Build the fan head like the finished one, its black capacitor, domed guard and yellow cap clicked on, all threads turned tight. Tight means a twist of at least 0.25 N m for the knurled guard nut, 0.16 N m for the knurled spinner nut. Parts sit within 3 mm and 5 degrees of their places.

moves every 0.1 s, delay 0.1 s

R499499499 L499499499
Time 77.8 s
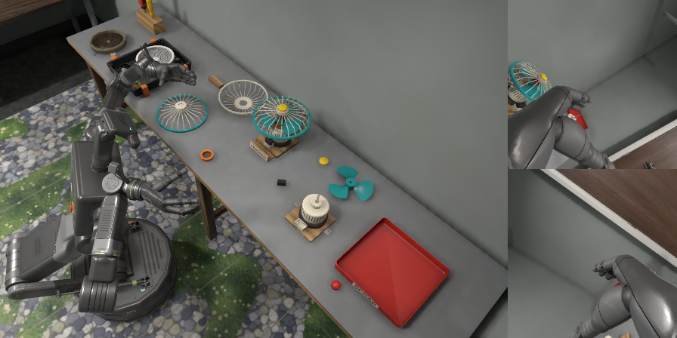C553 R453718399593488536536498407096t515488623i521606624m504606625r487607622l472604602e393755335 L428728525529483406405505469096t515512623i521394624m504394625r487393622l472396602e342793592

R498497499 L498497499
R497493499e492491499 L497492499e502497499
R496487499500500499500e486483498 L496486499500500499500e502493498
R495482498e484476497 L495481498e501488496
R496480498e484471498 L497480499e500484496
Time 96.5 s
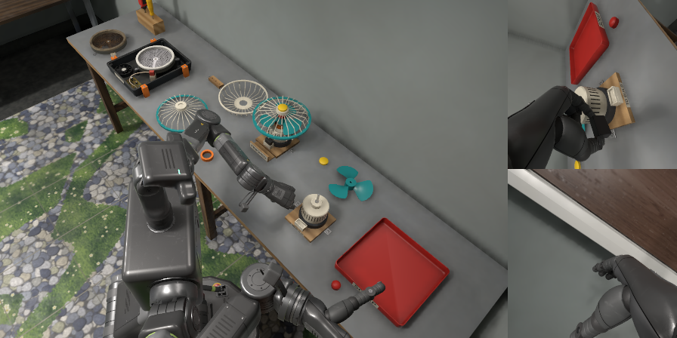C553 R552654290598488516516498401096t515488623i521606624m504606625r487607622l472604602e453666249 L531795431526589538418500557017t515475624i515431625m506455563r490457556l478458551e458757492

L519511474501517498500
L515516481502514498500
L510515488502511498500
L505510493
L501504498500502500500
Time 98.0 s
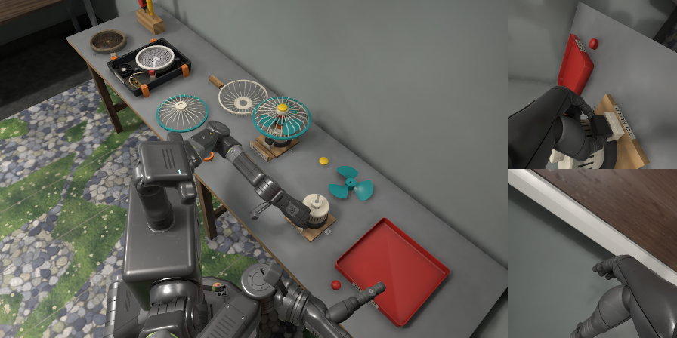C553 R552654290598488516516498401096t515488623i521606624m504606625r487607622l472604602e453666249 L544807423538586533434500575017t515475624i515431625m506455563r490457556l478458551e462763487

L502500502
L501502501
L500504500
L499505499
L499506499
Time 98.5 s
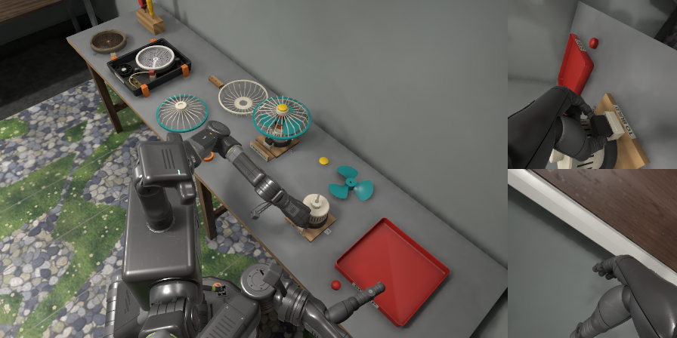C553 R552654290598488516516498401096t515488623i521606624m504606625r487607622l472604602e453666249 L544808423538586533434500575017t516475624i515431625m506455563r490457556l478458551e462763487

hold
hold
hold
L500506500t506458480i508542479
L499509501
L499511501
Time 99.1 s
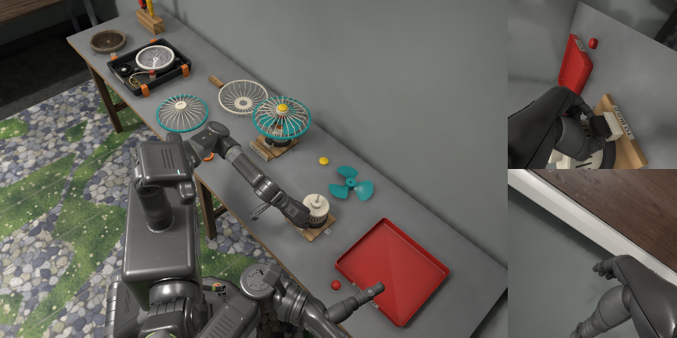C553 R552654290598488516516498401096t515488623i521606624m504606625r487607622l472604602e453666249 L543808423539586533434500575017t514474624i514430625m506455563r490457556l478458551e462764487

L499513501t507458480i508543478
L499515502
L499516502
L498517502
L499516502
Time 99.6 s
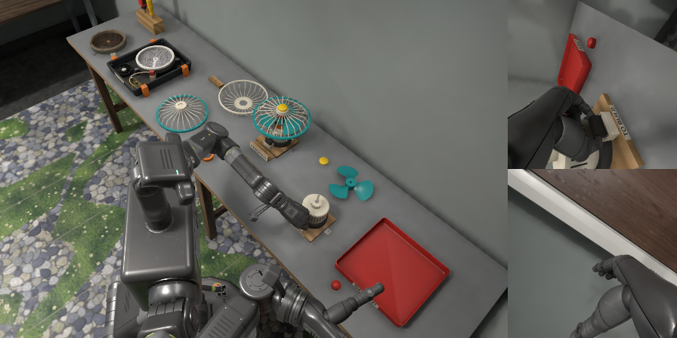C553 R551654290598488516516498401096t515488623i521606624m504606625r487607622l472604602e453666250 L543810423540586533434501575016t511473623i514429625m506455563r490457556l478458551e461765486

L499517503500500503500
L499518503
L499519503
hold
L499519503
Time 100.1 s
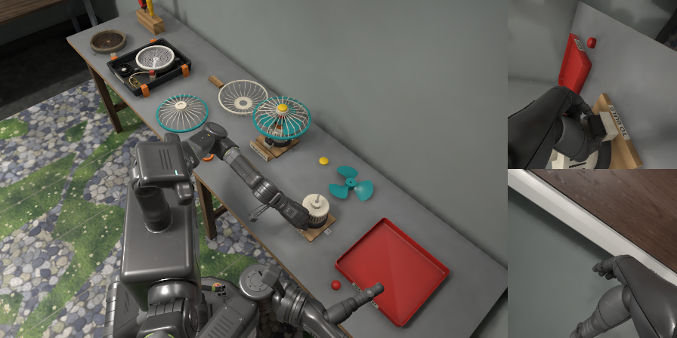C553 R551654290598488516516498401096t515488623i521606624m504606625r487607622l472604602e454666250 L543811423540585533434502575016t510472623i514429624m506455563r490457556l478458551e461765486

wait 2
L500513502
L501507501
L501502500
L501499499t506468487i506535487
L501499499t501488497i501513497
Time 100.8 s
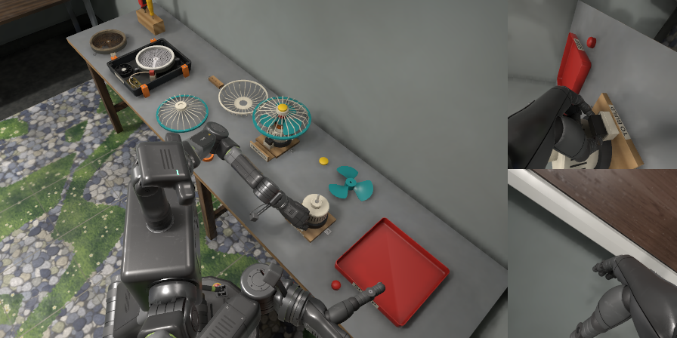C553 R552654290598488516516498401096t515488623i521606624m504606625r487607622l472604602e453666250 L543810423538586533434500575016t513473623i515429624m506455563r490457556l478458551e462764487

Lt498500500i499499500
Lt499500500i500498500
Lt499500499i500497500
Lt499501499i500498500
Lt500506499i500494500m500501502r500501501l500501501
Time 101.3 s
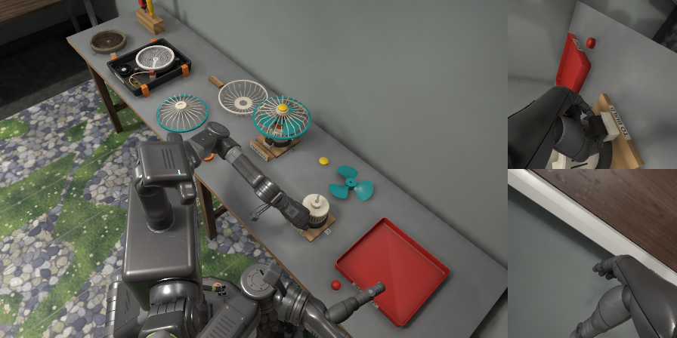C553 R552654290598488516516498401096t515488623i521606624m504606625r487607622l472604602e453666249 L543810423537587533434500575021t511476623i514426625m506455563r490457556l478458551e462764486

Lt502510500i500494500m500501505r500501502
Lt503508501i500496501m500502507r500502506l501502505
L500499500t503503501i501500500m500501507r500501504l501501504
L500496500t502503501i501499501m500500506r500503504l501501506
L500482500t501508500i500493500r500501505
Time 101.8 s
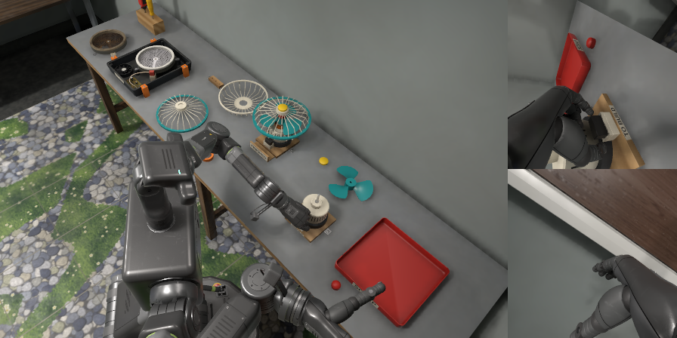C553 R552654290598488516516498401096t515488623i521606624m504606625r487607622l472604602e453666249 L543809422538587533434500575031t514485624i515421625m506457571r490459561l478460556e462764487

L501469500t501513500i500486500m500500503l500501504
L501476500t500517500i500483500l500500502
L500492500t500518500i500482499m500500501r500500502
Lt500516499i500486498r500500501
hold
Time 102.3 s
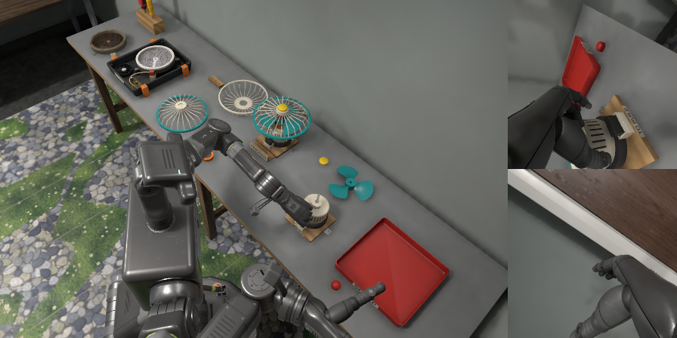C553 R552654290598488516516498401096t515488623i521606624m504606625r487607622l472604602e453666249 L543801422537587533434500575063t515506624i515399625m506457574r490460566l478461559e464761488

hold
hold
hold
L501500501
hold
hold
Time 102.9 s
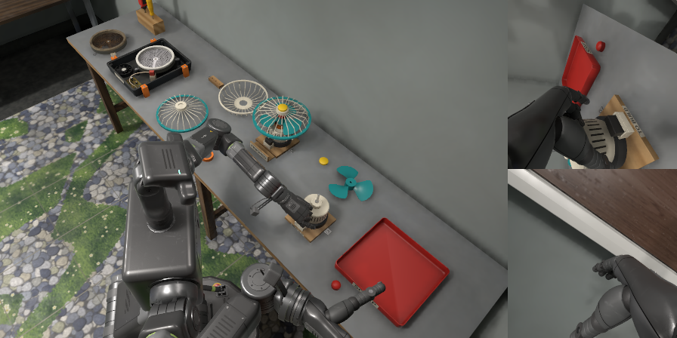C553 R552654290598488516516498401096t515488623i521606624m504606625r487607622l472604602e453666249 L543801423537587533434500575072t515512623i515394623m506457574r490460566l478461559e464761488

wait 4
Li502500500m500500503
Li504500500m499496520
Li507500501m499479541
Li507499501m500447546
Lm501446530
Lm501458510
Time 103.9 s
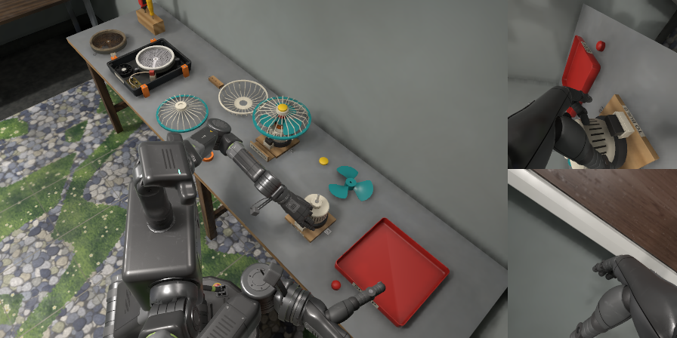C553 R552654290598488516516498401096t515488623i521606624m504606625r487607622l472604602e453666249 L543801423537587533434500575093t515513623i523395624m506414625r490460566l478461559e464761488

Lm501480500
hold
L500498500t500498501i500502501m500504500
L499485501497497500500t500492501i500508500m500512500
L499468504494494499500t500488501i500512500m500513500
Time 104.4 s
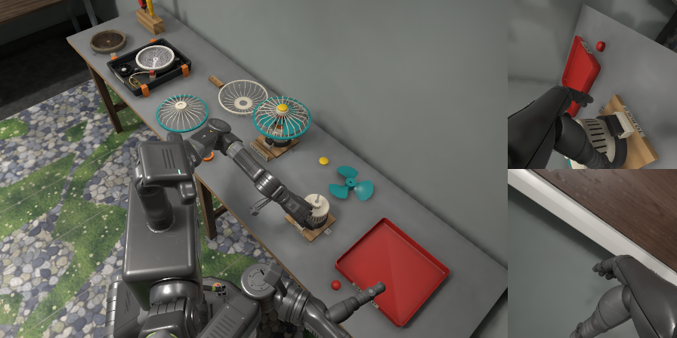C553 R552654290598488516516498401096t515488623i521606624m504606625r487607622l472604602e453666249 L543797423537587532432502573092t515509624i523402626m506403625r490460566l478461559e464760488

L497455509492492499500t500486501i500511500m500513500
L494450514490491500500i500511500m500512500
L490450521489490500500i500513500m500512500
L487453528489489500500t500497498i500511500m500512500
L484460534490489501500t500492499i500511500m500512500
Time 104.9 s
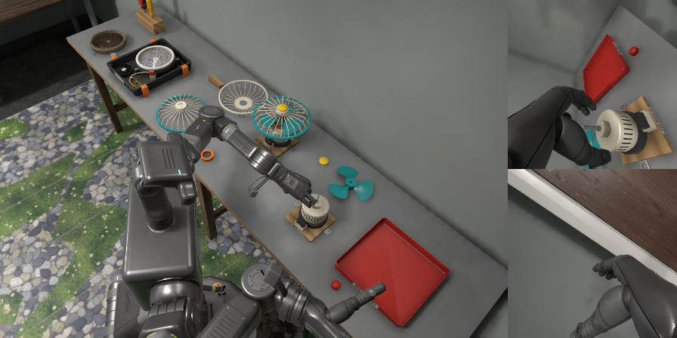C553 R552654290598488516516498401096t515488623i521606624m504606625r487607622l472604602e453666249 L539774431533592522421514560062t515496625i523419625m506419625r490460566l478461559e456747496

L482464540491489501500t500489500i500512500m500511500
L480471543492489501500t500488500i500507500m500505500
L478477545493489502500t500489500i500505500m500504500
L477482547495489502500t500489500i500502500
L477486548496488501500t500493499i500506499m500505499r500500499e444438486
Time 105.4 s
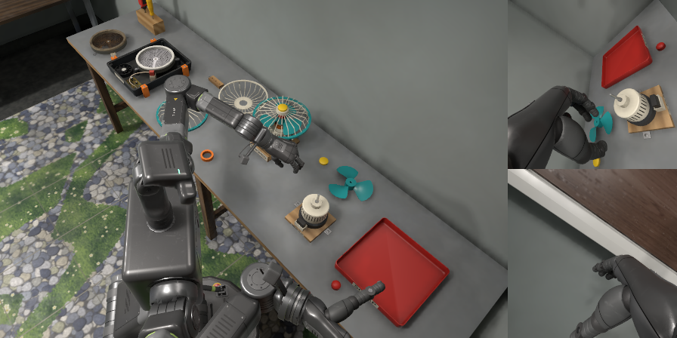C553 R552654291598488516516497401096t515488623i521606624m504606625r487607622l472604602e453666249 L527759455527595515411519541035t515480624i523429626m506430625r490460566l478461559e428715501

L477490549497488501500t500501500i500501500m500501500r500499500e450449480
L477493550498488502500t500499500i500501500
L476497550499488502500t501484496i499506498m500506498r500500499l501500499
L476499551500487501500t500499500i500499500m500499500r500500501l501500500
L476502550501488501500t500501501
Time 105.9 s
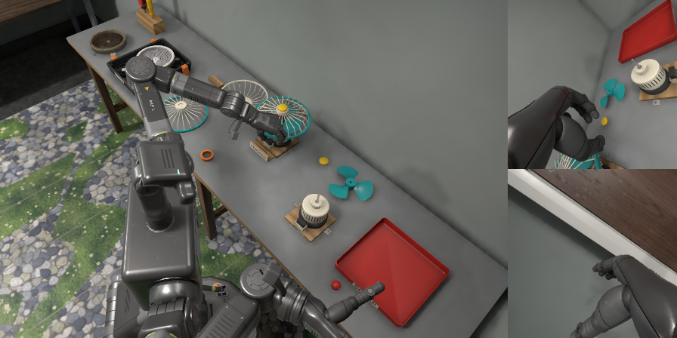C553 R552654291598488516516498401096t515488623i521606624m504606625r487607622l472604602e453666249 L513756482522596517404519518018t516469622i523435624m506435624r490460565l479461559e406693489

L477504548501488501500r500500501
L477505548501488501500m500498501
L476506549501488500500
L475508550502487499500
L476510548502487499500
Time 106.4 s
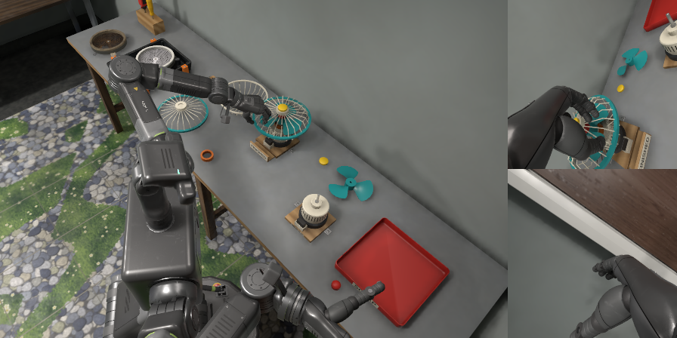C553 R552654291598488516516498401096t515488623i521606624m504606625r487607622l472604602e453666250 L500759508518596523402519497030t515476625i523431625m506431625r490460566l479461559e398689482

L476512548501488499500
L476513548500488498500
L476514548500488497500
L477515547500488497500
L477517547499489497500
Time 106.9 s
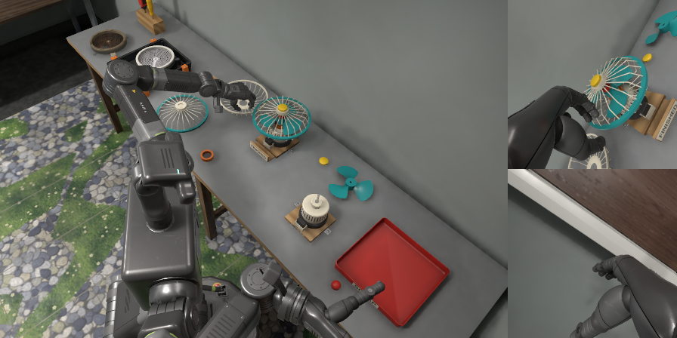C553 R552654291598488516516497401096t515488623i521606624m504606625r487607622l472604602e453666250 L487767534517595527406524475030t515476625i523431625m506431625r490460566l479461559e394695483

L477518546498489496500
L477520546497488495500
L477521545497488496500
L478524544496489496500
L478526543496489495500
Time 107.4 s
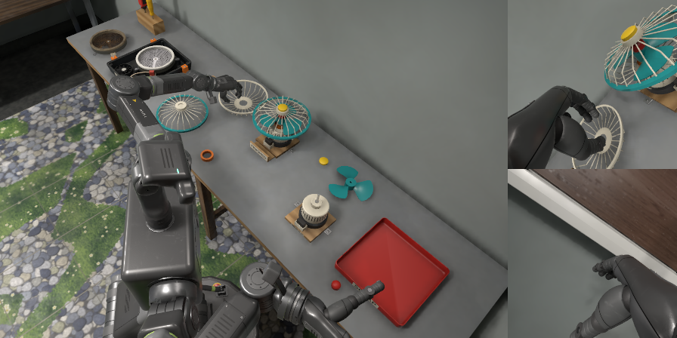C553 R552654291598488516516497401096t515488623i521606624m504606625r487607622l472604602e453666249 L474779559519595524416529454030t515476625i523431625m506431625r490460566l479461559e392715487

L480529540495489496500
L482533536495489497500
L487532527496490497500
L492528517497492498500
L497517507498496499500
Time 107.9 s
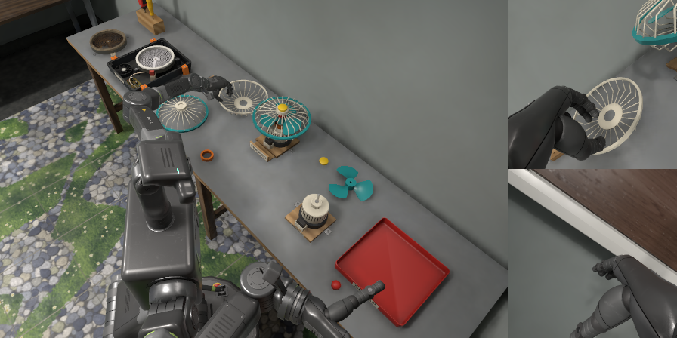C553 R552654291598488516516497401096t515488623i521606624m504606625r487607622l472604602e453666249 L465797577522596519428529437030t515476625i523431625m506431625r490460566l479461559e399732491

hold
L501499499
hold
hold
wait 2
L501498499
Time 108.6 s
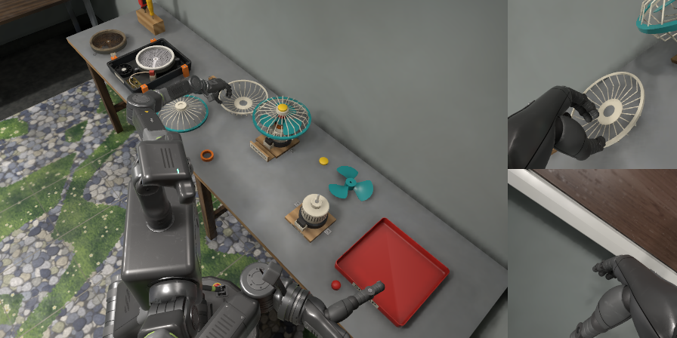C553 R552654291598488516516497401096t515488623i521606624m504606625r487607622l472604602e453666249 L465798577522596519428529437030t515476625i523431625m506431625r490460566l479461559e400733491

hold
L501498498
hold
hold
L503510495500495500500
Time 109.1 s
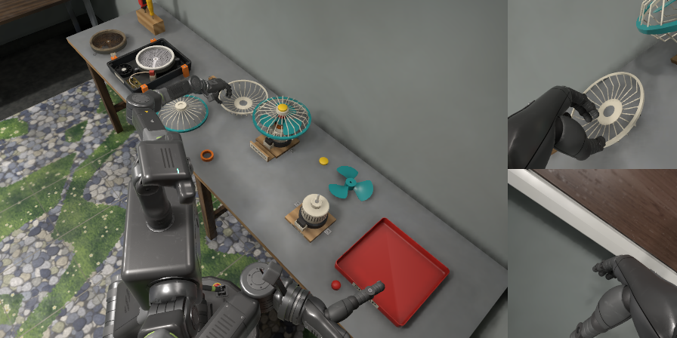C553 R552654291598488516516498401096t515488623i521606624m504606625r487607622l472604602e453666249 L465797577522596519428529437030t515476625i523431625m506431625r490460566l479461559e399733491

L505520491500490500500
L505524490500492500500
L503521493501496500500
L502516497501498500500
L501512499
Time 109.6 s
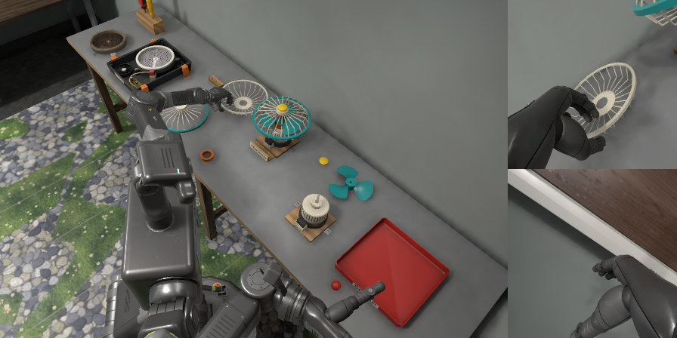C553 R552654291598488516516498401096t515488623i521606624m504606625r487607622l472604602e453666249 L467809574520595522436530429030t515476625i523431625m506431625r490460566l479461559e401732492

L501506499
hold
hold
Lt500495500i500502500m500503500
Lt500493500i500504500m500505500
Lt500493500i500504500m500505500
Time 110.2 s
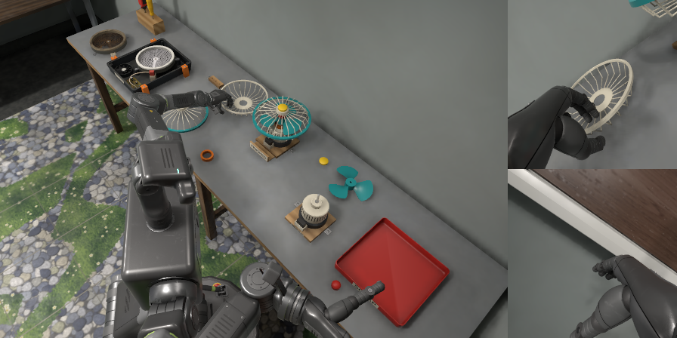C553 R552654291598488516516498401096t515488623i521606624m504606625r487607622l472604602e453666249 L467810574520596522436530429025t515473625i523432625m506433625r490460566l479461559e401734492

Lt500494500i500505500m500505500
Lt500494500i500505500m500505500
Lt500494500i500505500m500505500
Lt500494500i500505500m500505500
Lt500494500i500505500m500505500
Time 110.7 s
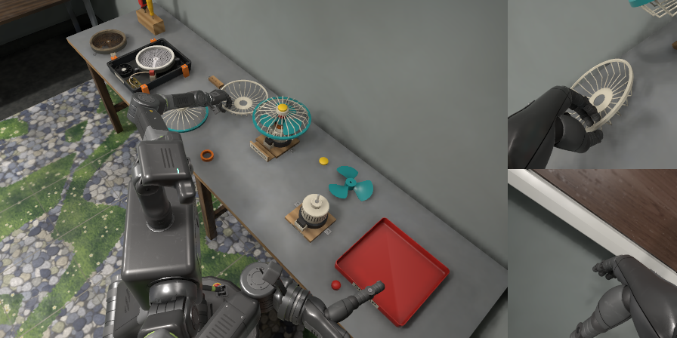C553 R552654291598488516516498401096t515488623i521606624m504606625r487607622l472604602e453666249 L467810574520596522436530429008t515464625i523440625m506441626r490460566l479461559e401734492

Lt500494500i500505500m500506500
Lt500495500i500505500m500506500
Lt500497499i500502500m500502499
Lt502479491i499508496m499509494r500500498l500500499
Lt505462479i497516492m498517489r500500497l500500497
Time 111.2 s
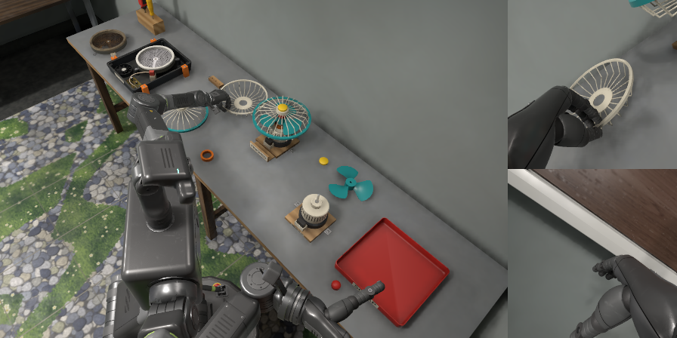C553 R552654291598488516516498401096t515488623i521606624m504606625r487607622l472604602e453666249 L467810574520596522436530429000t515459625i524444625m506444625r490460565l479461559e401734492

Lt507453468i495523488m498523485
Lt507455470r500500497
Li494524488m495524485r500500497l501500498
L501498499t507457471l501499498
L501494499r500500497l501499498
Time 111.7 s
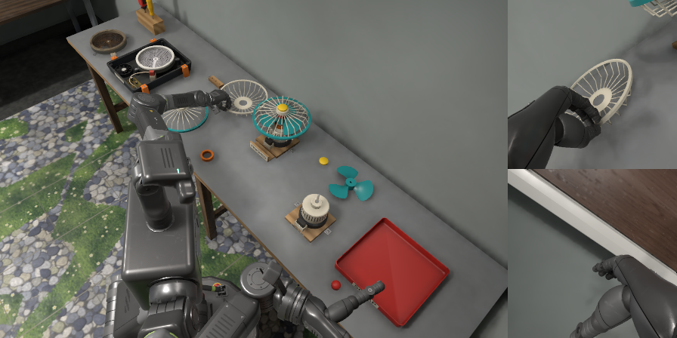C553 R552654291598488516516497401096t515488623i521606624m504606625r487607622l472604602e453666249 L466810574520596522436529429000t515457624i524443625m507444625r490460561l479460555e402733492

L501490499i495525487r500500497l500500498
L501485499500500500500
L502482499r500499497l500500498
L502486499
hold
